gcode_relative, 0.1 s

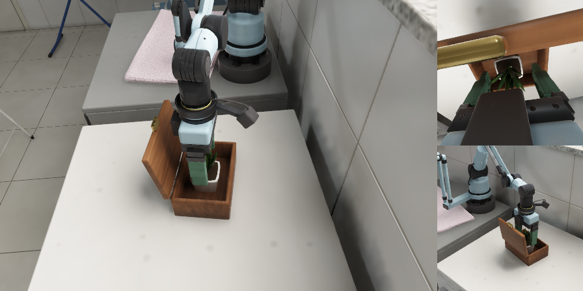R 424 -130 78, 0 0 -100, -98 19 0, 83. Camera 848 -103 555, -69 1 -72, 6 100 -5

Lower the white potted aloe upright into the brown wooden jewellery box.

G91 G1 X-3.8 Y2.3 Z19.2 A0.0 B0.0 C0.0 S92.3
